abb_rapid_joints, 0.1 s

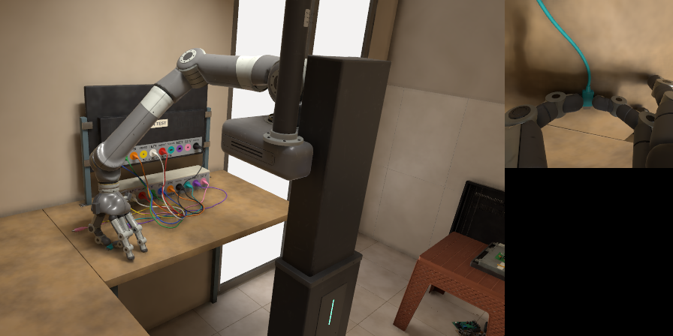R joints -3 87 46 91 120 -51 69, 431 352 8, -17 5 -98, -89 -45 12, 12, tips 0 -20 157, 30 97 175, 0 15 160, -30 95 177. Torso joints 975. Base. Camera -623 775 675, 69 -65 -33, -66 -74 8
MoveAbsJ [-3.1,87.5,46.3,90.7,119.9,-51.0,69.1], vmax, fine, tool0;
g_MoveTo 11.8;
Set_thumb [0.0,-20.3,157.5];
Set_index [30.3,96.8,174.8];
Set_middle [0.0,14.8,160.0];
Set_ring [-30.3,94.7,176.6];
Set_torso [975.2];
Set_base [0.0,0.0,0.0];

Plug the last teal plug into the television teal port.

MoveAbsJ [-3.0,87.0,46.3,91.3,119.6,-50.6,69.2], vmax, fine, tool0;
g_MoveTo 21.6;
Set_thumb [0.0,-25.9,157.4];
Set_index [30.3,99.5,173.0];
Set_middle [0.0,21.4,160.0];
Set_ring [-30.3,102.2,172.6];
